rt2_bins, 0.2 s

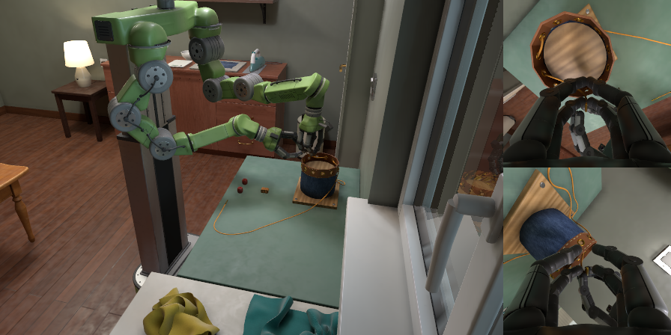R 530 69 968, 89 25 -38, 11 69 72, 14, tips 18 -15 147, 18 15 147, -18 15 146, -18 -15 146. L 576 36 987, -3 1 -100, -51 -86 0, 0, tips 19 4 147, 18 -7 148, -18 -9 148, -18 7 148. Base. Camera 818 -1249 1638, -30 82 -49, 94 35 0

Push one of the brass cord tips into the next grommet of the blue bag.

0 116 129 128 128 128 128 227 128 128 128 128 128 128 128 128 128 128 128 128 128 128 128 128 128 128 255 128 128 128 128 128 128 128 128 128 128 128 128 128 128 128
